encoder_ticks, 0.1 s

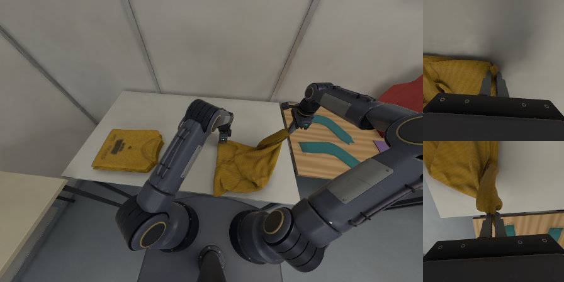R joints 30 35 28 82 -38 69 -81, 520 -345 239, 0 0 -100, 100 0 0, 5. L joints -32 77 -23 66 6 46 -70, 555 -15 33, 0 0 -100, 100 -1 0, 9. Torso joints 594. Base. Head 6 56. Camera 45 5 795, 55 6 -83, 10 -100 0
2385,2442,2366,2976,1613,2834,1121,5,1685,2929,1781,2802,2119,2575,1248,9,594,0,0,2048,2113,2686

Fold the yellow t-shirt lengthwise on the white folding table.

2383,2443,2366,2974,1613,2836,1122,0,1679,2902,1779,2817,2114,2588,1246,5,594,0,0,2048,2113,2686
